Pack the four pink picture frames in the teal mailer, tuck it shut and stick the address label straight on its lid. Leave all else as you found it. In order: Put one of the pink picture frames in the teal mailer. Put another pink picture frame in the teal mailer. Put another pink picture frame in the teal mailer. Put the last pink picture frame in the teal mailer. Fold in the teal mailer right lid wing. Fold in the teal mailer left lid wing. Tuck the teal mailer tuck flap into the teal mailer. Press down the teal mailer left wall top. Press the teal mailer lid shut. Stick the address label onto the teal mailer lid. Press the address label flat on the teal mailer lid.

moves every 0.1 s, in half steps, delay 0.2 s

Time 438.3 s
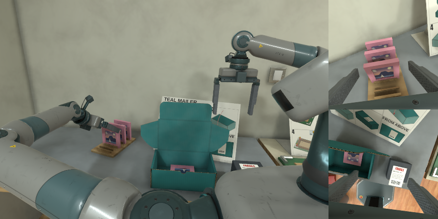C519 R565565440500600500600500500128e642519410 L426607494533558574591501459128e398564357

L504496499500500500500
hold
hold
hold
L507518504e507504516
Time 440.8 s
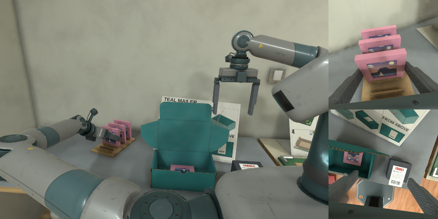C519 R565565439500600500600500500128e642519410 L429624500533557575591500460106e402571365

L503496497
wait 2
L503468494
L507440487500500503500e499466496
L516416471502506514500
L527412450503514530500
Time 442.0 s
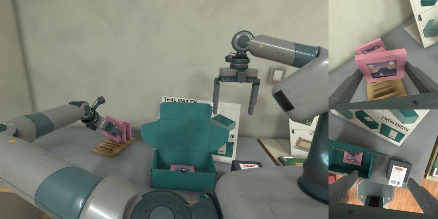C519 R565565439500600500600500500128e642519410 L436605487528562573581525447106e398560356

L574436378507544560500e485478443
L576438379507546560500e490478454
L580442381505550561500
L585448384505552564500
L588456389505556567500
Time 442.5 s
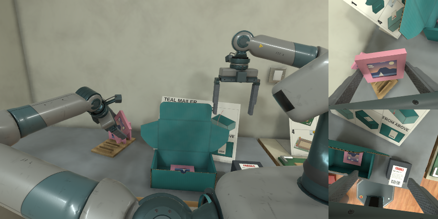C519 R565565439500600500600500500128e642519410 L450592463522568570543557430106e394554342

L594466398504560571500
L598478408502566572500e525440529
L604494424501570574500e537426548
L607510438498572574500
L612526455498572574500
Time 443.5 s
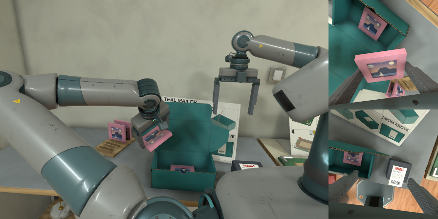C519 R565565439500600500600500500128e642519410 L491591434506581558420539454106e409530358

L626578508503572550500e622480624
L620576508504566545500e622490615
L588554505503548530500e591498579
L548528501e550504541
L516506499501510504500
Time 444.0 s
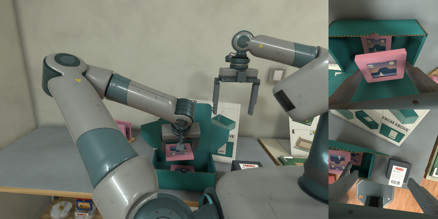C519 R565565439500600500600500500128e642519410 L516607436504582557400504501106e433522383

hold
L500498497
hold
L501520504
L501556513
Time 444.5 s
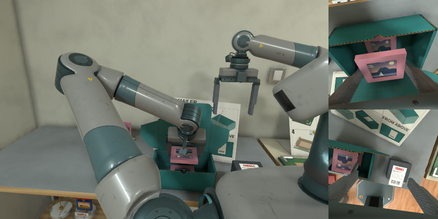C519 R565565439500600500600500500128e642519410 L520610436505582557400500509106e439522388

L501588521
L501602524
L501596521
L501582513
L500558506
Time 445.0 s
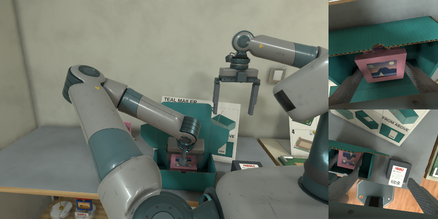C519 R565565440500600500600500500128e642519410 L520624440505582557400500509106e440531395

L501532501
L500512500501500499522
L501502499
hold
hold
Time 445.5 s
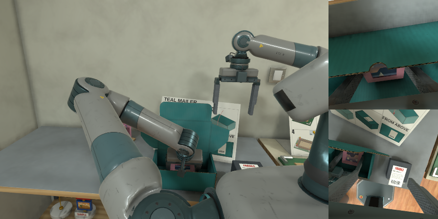C519 R565565439500600500600500500128e642519410 L520633442505582557400500509123e441540399

hold
hold
L495456494500490494500
L488416490499478487500
L475382485498460474500e456436442
L464376479495446463500e441444429
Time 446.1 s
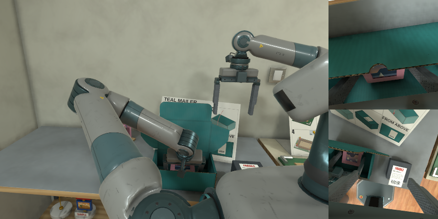C519 R565565439500600500600500500128e642519410 L520633442505582557400501508128e441540399

L445378480496436455500e425458414
L428386482496434452500e411476405
L413396489500434448500
L403406496502436443500
L394420504503436439500
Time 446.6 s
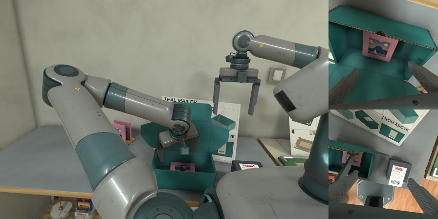C519 R565565439500600500600500500128e642519410 L511608439505582557408526471128e428529384

L388432512503438436500
L385448523503438434500
L384462532502440432500e418582390
L385478545501440431500e434582403
L388488556499442429500e450574418
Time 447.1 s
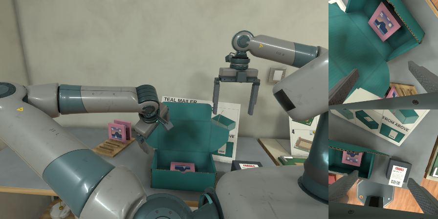C519 R565565439500600500600500500128e642519410 L489592440513577562449559438128e405539359

L393500570498444431500
L397510580498446431500
L404520591495450431500
L409526596494452432500
L416530606492456433500
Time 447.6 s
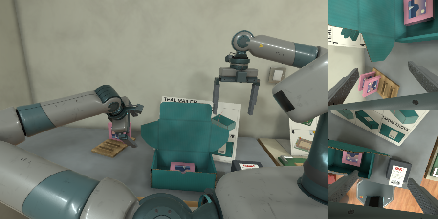C519 R565565439500600500600500500128e642520410 L466590452523569569512568428128e395554343

L423532611492458436500e507516534
L429534617490460440500
L431536620488460443500
L435538624485462446500
L437538628483460447500
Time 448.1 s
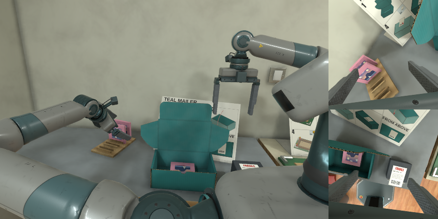C519 R565565439500600500600500500128e642519410 L448597474531560573562545436128e395560346

L440536628480460450500e550518612
L445534623482462454500e556520609
L465522588487474468500e546516581
Le528510548
L500500514
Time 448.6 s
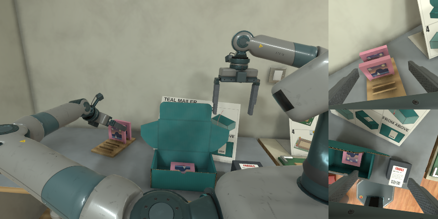C519 R565565439500600500600500500128e642519410 L434605500533558574589508454128e402563365

L504496502501498499500
L504496499
hold
hold
L505518506
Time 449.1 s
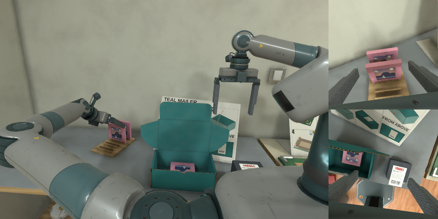C519 R565565439500600500600500500128e642519410 L431607506533557575592500460128e405564370

L510540513499500501500
L514558520
L515564522
L512564522
L512560519
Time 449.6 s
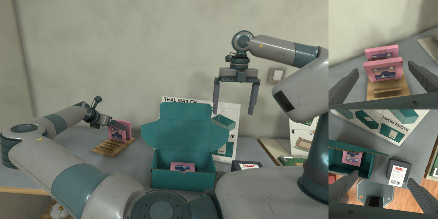C519 R565565439500600500600500500128e642519410 L432612508533558575591500460128e407567373

L510542513
Le509512516
hold
L503496497501500501463
hold
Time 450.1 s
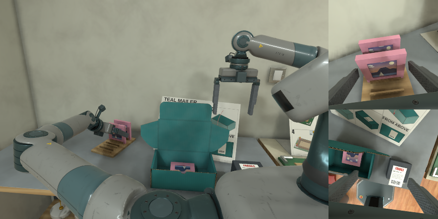C519 R565565439500600500600500500128e642519410 L434624512533558575592500460128e409573377

L501498499
L501498499500500500500
hold
hold
L503470497
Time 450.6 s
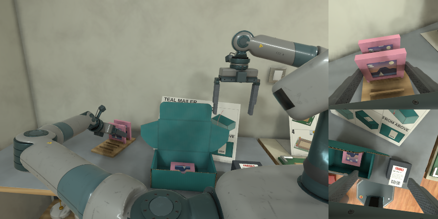C519 R565565439500600500600500500128e642519410 L434624512533558575591500460106e409573377

L506440495500502503500
L510414482505510517500
L515408464507522534500e489442480
L524410438511532550500e480432461
L534412419511538558500
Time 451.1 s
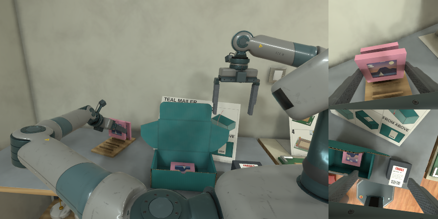C519 R565565439500600500600500500128e642519410 L435615511532558575590505457106e409569376

L543414399512540560500
L547418387510538557500
L550422378508538553500
L553426376507538551500e474466431
L556432373506538550500e478470436
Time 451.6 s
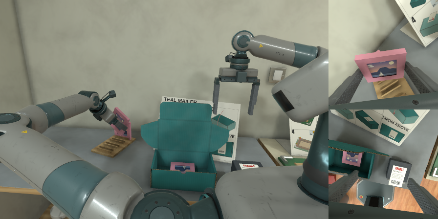C519 R565565439500600500600500500128e642519410 L442598493526564572567542438106e403556364

L560436372506540550500e481474439
L565442370506540553500e485476446
L567446370506544553500e490476454
L573456373504546557500
L579464376504552560500
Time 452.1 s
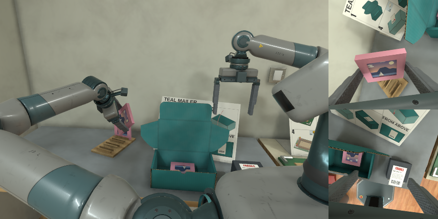C519 R565565439500600500600500500128e642520410 L454584467521569569528563428106e397550349

L585478387502556564500
L591492395501560568500
L597510411499564569500e530444535
L604526427498568571500e542434554
L608542445497570569500
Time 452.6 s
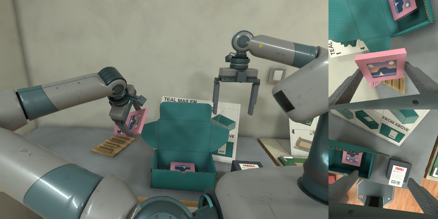C519 R565565439500600500600500500128e642520410 L470579444514575565471566430106e398544344

L612556461497568566500
L615568477497568561500
L616576489497568558500e593448616
L617580499500568552500e604460619
L620584505503568550500
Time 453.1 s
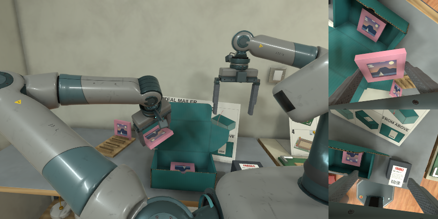C519 R565565439500600500600500500128e642520410 L492589435506581558417536458106e409531359

L620584508504566545500
L616582509503562541500
L583558507502544528500
L547530503502524514500
hold
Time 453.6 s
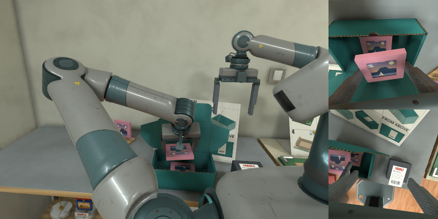C519 R565565439500600500600500500128e642519410 L516607437504582557400503503106e432525384

hold
hold
hold
hold
hold
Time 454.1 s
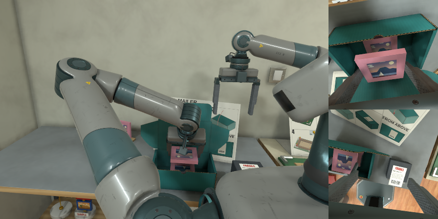C519 R565565439500600500600500500128e642519410 L520610437505582557400500509106e437525389

L499498499
hold
hold
hold
L503532509
L501564518
